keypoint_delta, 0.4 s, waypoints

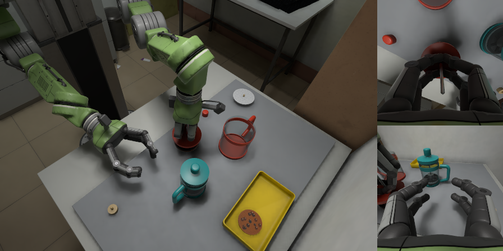R -95 514 254, 82 24 -52, -54 1 -84, 45, tips 18 -31 147, 18 31 146, -18 31 146, -18 -32 146. L 15 528 360, 0 100 -1, -20 -1 -98, 0, tips 18 9 142, 18 0 141, -18 -2 140, -18 8 141. Base. Camera 600, 3 81 59, 100 -4 0

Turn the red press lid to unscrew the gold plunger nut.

R500500500502500504497500496i500500500m500500500r500500500 L500507500516499506483499498t500476485i500533472m500533474r500466475 B500500500
